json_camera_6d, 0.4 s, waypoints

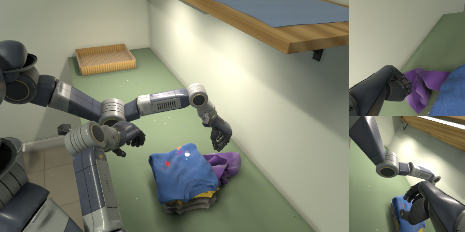R -144 96 839, 11 63 77, 37 -74 56, 26, tips 15 26 124, 21 67 126, 4 68 125, -12 68 121, -28 70 109. L 163 119 1059, -14 82 55, -99 -9 -11, 0, tips 14 -43 124, 21 -53 126, 3 -51 125, -13 -53 122, -28 -55 109. Base. Camera 1563, 1 -83 -56
{"right": {"position": [-0.144, 0.096, 0.839], "rotation": [-0.923, -0.223, 0.313, 0.369, -0.741, 0.560], "gripper": 0.026, "thumb": [0.015, 0.026, 0.124], "index": [0.021, 0.067, 0.126], "middle": [0.004, 0.068, 0.125], "ring": [-0.012, 0.068, 0.121], "little": [-0.028, 0.070, 0.109]}, "left": {"position": [0.163, 0.119, 1.059], "rotation": [0.041, 0.558, -0.829, -0.990, -0.091, -0.110], "gripper": 0.000, "thumb": [0.014, -0.043, 0.124], "index": [0.021, -0.053, 0.126], "middle": [0.003, -0.051, 0.125], "ring": [-0.013, -0.053, 0.122], "little": [-0.028, -0.055, 0.109]}, "base": [0.000, 0.000, 0.000]}

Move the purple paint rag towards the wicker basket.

{"right": {"position": [-0.144, 0.096, 0.838], "rotation": [-0.923, -0.224, 0.313, 0.369, -0.741, 0.560], "gripper": 0.026, "thumb": [0.015, 0.025, 0.124], "index": [0.021, 0.067, 0.126], "middle": [0.004, 0.068, 0.125], "ring": [-0.012, 0.068, 0.121], "little": [-0.028, 0.070, 0.109]}, "left": {"position": [0.168, 0.126, 1.045], "rotation": [0.226, 0.545, -0.807, -0.972, 0.073, -0.223], "gripper": 0.043, "thumb": [0.015, -0.018, 0.124], "index": [0.021, -0.077, 0.126], "middle": [0.004, -0.077, 0.125], "ring": [-0.013, -0.077, 0.121], "little": [-0.028, -0.079, 0.109]}, "base": [0.000, 0.000, 0.000]}
